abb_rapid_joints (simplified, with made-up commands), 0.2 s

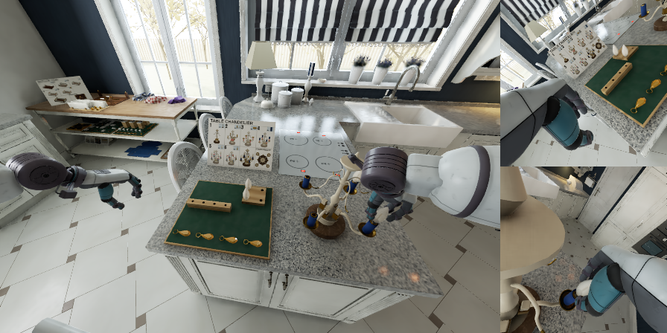R joints 110 59 -112 128 61 -106 139, 538 -327 226, 0 -3 -100, 33 -95 3, 34, tips 20 31 153, 30 85 155, 5 86 154. L joints 104 109 -106 122 84 -44 -2, 427 559 199, 0 0 -100, -97 26 0, 40, tips 22 -28 153, 30 -89 155, 6 -88 155. Torso joints 556. Base. Head 13 40. Camera 129 19 696, 75 17 -64, 22 -98 0
T_ROB_R: MoveAbsJ [109.6,58.8,-111.7,127.7,61.2,-106.3,138.6], v10, fine, tool0;
T_ROB_R: g_MoveTo 34.4;
T_ROB_R: Set_thumb [20.5,30.8,152.6];
T_ROB_R: Set_index [29.9,85.0,154.7];
T_ROB_R: Set_middle [5.5,86.1,154.4];
T_ROB_L: MoveAbsJ [103.6,109.3,-105.8,121.9,83.7,-43.5,-2.4], v10, fine, tool0;
T_ROB_L: g_MoveTo 40.2;
T_ROB_L: Set_thumb [21.6,-27.8,153.3];
T_ROB_L: Set_index [29.7,-88.6,155.1];
T_ROB_L: Set_middle [5.9,-88.1,154.7];
Set_torso [555.7];
Set_base [0.0,0.0,0.0];
Set_head [12.6,39.5];

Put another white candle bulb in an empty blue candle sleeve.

T_ROB_R: g_MoveTo 43.6;
T_ROB_R: Set_thumb [21.5,26.8,153.7];
T_ROB_R: Set_index [29.9,90.0,154.7];
T_ROB_R: Set_middle [5.5,89.7,154.3];
T_ROB_L: g_MoveTo 40.5;
T_ROB_L: Set_thumb [21.8,-28.1,153.3];
T_ROB_L: Set_index [29.7,-88.7,155.1];
T_ROB_L: Set_middle [5.9,-88.1,154.6];
Set_base [-0.1,0.1,0.0];
Set_head [12.4,39.5];
